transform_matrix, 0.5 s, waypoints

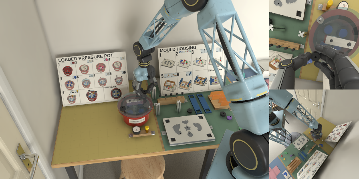R 649 -320 139, -1 1 -100, 66 75 0, 24, tips 0 -20 174, 30 11 174, 0 27 178, -30 12 175. Camera 137 536 974, 43 -64 -64, -85 -53 -4
matrix: -0.752 0.659 -0.009 0.649 0.659 0.752 0.007 -0.320 0.011 -0.001 -1.000 0.139; gripper: 0.024; thumb: 0.000 -0.020 0.174; index: 0.030 0.011 0.174; middle: 0.000 0.027 0.178; ring: -0.030 0.012 0.175

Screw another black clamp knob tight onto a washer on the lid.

matrix: 0.169 0.986 -0.009 0.650 0.986 -0.169 0.005 -0.315 0.004 -0.009 -1.000 0.140; gripper: 0.009; thumb: 0.000 0.000 0.166; index: 0.030 0.007 0.174; middle: 0.000 0.006 0.173; ring: -0.030 0.008 0.174
